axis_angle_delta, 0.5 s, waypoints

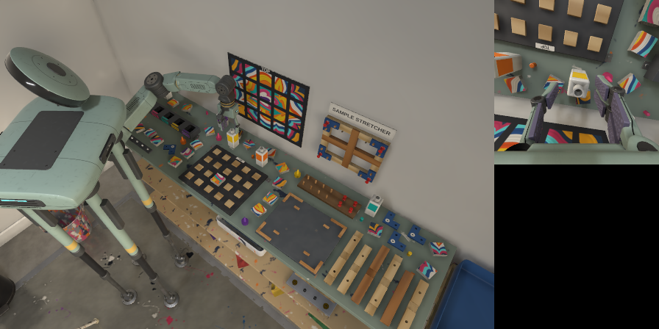R 404 -533 137, -1 0 -100, 42 91 0, 62. Base. Camera -666 -728 1162, 63 7 -77, 7 -100 -4

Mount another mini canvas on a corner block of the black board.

position: 9.0 -1.7 -3.9; rotation: -0.41 -0.63 0.65 0.7
